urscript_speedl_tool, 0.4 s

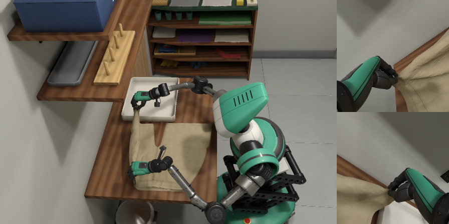R -293 1373 1396, -42 91 4, -90 -42 9, 0, tips 15 37 124, 22 51 126, 6 50 126, -13 47 122, -28 49 109. L -283 1442 982, -42 90 6, 90 43 -9, 0, tips 15 -38 125, 22 -51 126, 4 -50 126, -12 -47 122, -27 -48 109. Base. Camera 1552, -5 71 70, 100 7 0

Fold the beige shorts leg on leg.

speedl(in_tool([-0.001, -0.057, -0.118, -0.23, 0.01, 0.01]), a=5) # right
rq_move(255) # right
set_thumb([0.000, 0.000, 0.000]) # right
set_index([0.000, 0.000, 0.000]) # right
set_middle([0.000, 0.000, 0.000]) # right
set_ring([0.000, 0.000, 0.000]) # right
set_little([0.000, 0.000, 0.000]) # right
speedl(in_tool([-0.001, 0.037, -0.064, 0.22, 0.00, 0.00]), a=5) # left
rq_move(255) # left
set_thumb([0.000, 0.000, 0.000]) # left
set_index([0.000, 0.000, 0.000]) # left
set_middle([0.000, 0.000, 0.000]) # left
set_ring([0.000, 0.000, 0.000]) # left
set_little([0.000, 0.000, 0.000]) # left
set_base([0.000, 0.000, 0.000])
